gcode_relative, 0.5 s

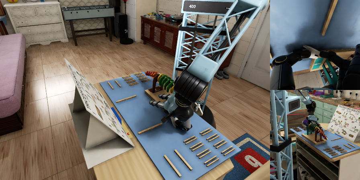R 690 33 811, -36 -19 -91, -37 -87 33, 25, tips 0 -24 158, 30 125 157, 0 23 160, -30 124 157. Base. Camera 1263 129 1348, -74 -38 -56, -46 89 -1

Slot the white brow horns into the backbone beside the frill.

G91 G1 X0.2 Y-0.1 Z0.6 A0.0 B0.0 C0.0 S6.6
M100 (thumb) 0.0 2.3 -2.3
M100 (index) 0.0 -6.8 6.1
M100 (middle) 0.0 -9.2 -3.8
M100 (ring) 0.0 -6.7 5.7
